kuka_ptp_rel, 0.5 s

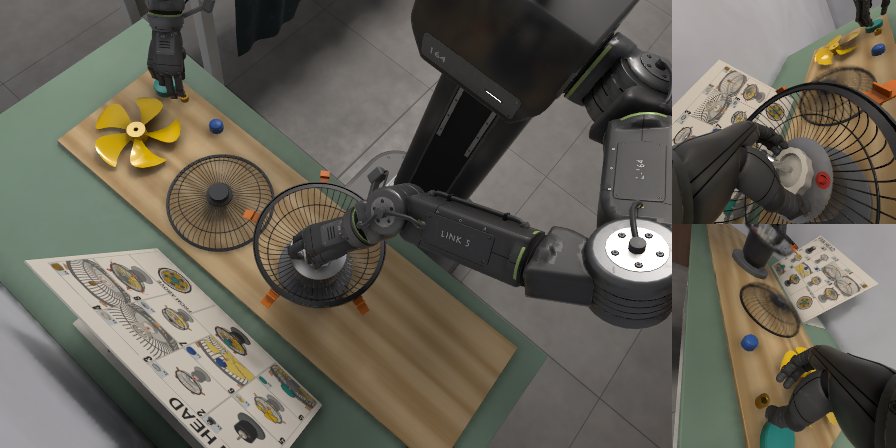R joints 62 97 -94 99 128 -34 -66, 379 -466 60, 0 0 -100, 76 64 0, 30, tips 13 18 104, 20 61 105, 5 61 105, -9 34 56, -18 33 50. L joints 105 25 -123 115 52 -40 72, 467 -5 129, -1 0 -100, -76 65 1, 63, tips 13 -2 105, 20 -77 105, 5 -77 106, -8 -34 55, -18 -33 49. Torso joints 730. Base. Camera 721 147 947, -34 -18 -92, -66 74 10

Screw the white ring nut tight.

R: PTP_REL {A1 0.00, A2 0.00, A3 -0.05, A4 -0.01, A5 0.07, A6 0.03, A7 -0.09}
R: GRIP(29.8)
L: PTP_REL {A1 2.71, A2 -18.86, A3 -0.76, A4 -9.23, A5 19.27, A6 -30.28, A7 48.66}
L: GRIP(63.0)
